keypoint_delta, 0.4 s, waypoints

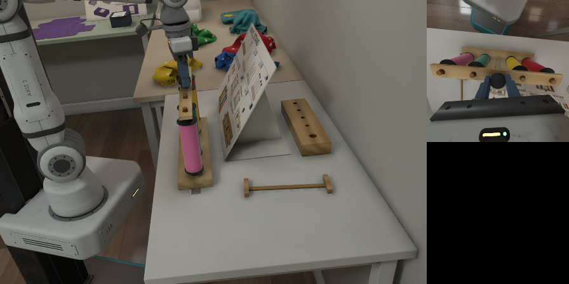R -113 391 954, 0 100 0, -23 0 97, 32. Camera 623, -5 53 85, 100 9 0

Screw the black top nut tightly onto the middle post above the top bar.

R500500500483500505516500496
